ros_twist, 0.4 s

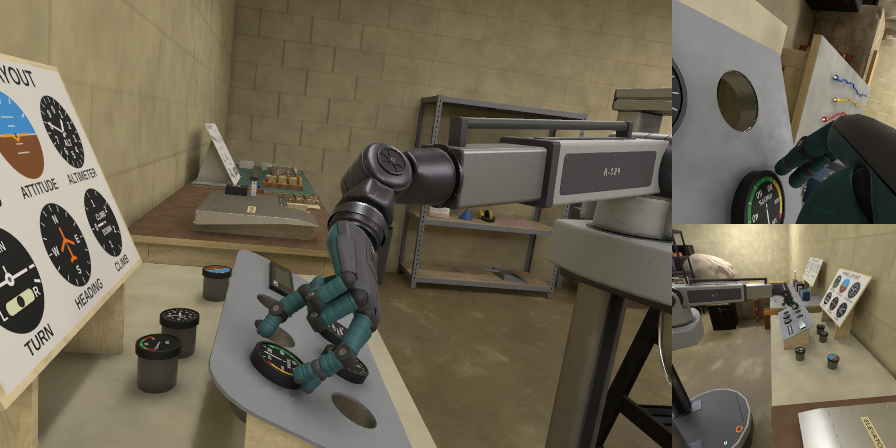R 808 152 156, 80 -3 -60, -14 96 -23, 62, tips 15 8 123, 24 86 123, 7 84 123, -8 28 66, -17 30 57. Base. Camera 1009 572 368, -48 -86 -18, -88 47 11

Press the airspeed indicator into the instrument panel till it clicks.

twist: {linear: {x: -0.011, y: -0.025, z: 0.038}, angular: {x: -0.17, y: 0.03, z: -0.09}}
gripper: {position: 0.067}
thumb: {thumb_x: 0.001, thumb_y: 0.001, thumb_z: -0.002}
index: {index_x: 0.000, index_y: 0.000, index_z: 0.000}
middle: {middle_x: 0.000, middle_y: 0.003, middle_z: 0.000}
ring: {ring_x: -0.001, ring_y: 0.003, ring_z: 0.014}
little: {little_x: -0.003, little_y: 0.002, little_z: 0.016}
cmd_vel: {linear: {x: 0.000, y: 0.000}, angular: {z: 0.000}}
